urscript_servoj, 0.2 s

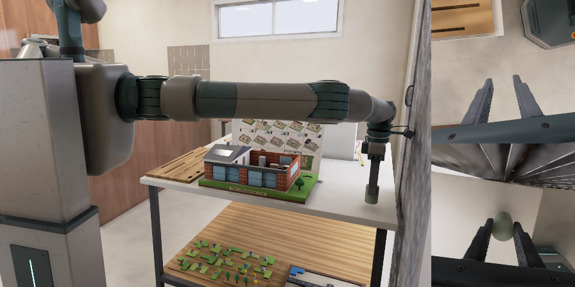R joints 81 89 -93 63 -85 79 -106, 399 -842 58, 0 0 -100, -99 17 0, 38. L joints 116 38 -115 122 -77 72 -18, 498 169 178, 0 0 -100, -99 11 0, 39. Torso joints 687. Base. Camera -701 -643 478, 92 29 -25, 29 -96 -2
servoj([1.4115, 1.5466, -1.6208, 1.1060, -1.4788, 1.3812, -1.8491]) # right
rq_move(178) # right
servoj([2.0305, 0.6598, -2.0147, 2.1347, -1.3383, 1.2631, -0.3222]) # left
rq_move(178) # left
set_torso([0.687])
set_base([0.000, 0.000, 0.0000])

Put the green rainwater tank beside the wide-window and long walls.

servoj([1.4531, 1.5108, -1.5679, 1.2042, -1.5349, 1.4629, -1.7093]) # right
rq_move(198) # right
servoj([2.0298, 0.6597, -2.0148, 2.1330, -1.3382, 1.2630, -0.3237]) # left
set_base([0.000, 0.000, 0.0004])
